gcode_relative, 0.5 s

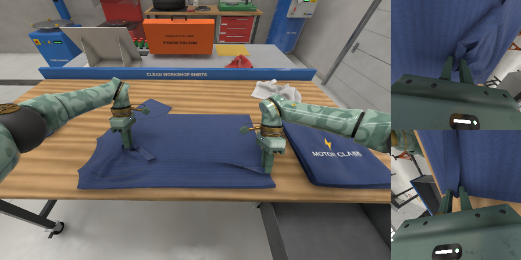R 449 -249 849, -52 0 -85, 85 0 -52, 18. L 558 269 848, -38 0 -93, -93 1 38, 17. Base. Head 0 46. Camera 164 0 1333, 70 0 -72, 0 -100 0

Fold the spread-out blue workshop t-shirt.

T1 G91 G1 X18.2 Y-0.2 Z-0.5 A-0.1 B-12.4 C0.1 S25.8
T2 G91 G1 X15.3 Y-0.2 Z0.3 A-0.2 B-9.2 C0.0 S26.3
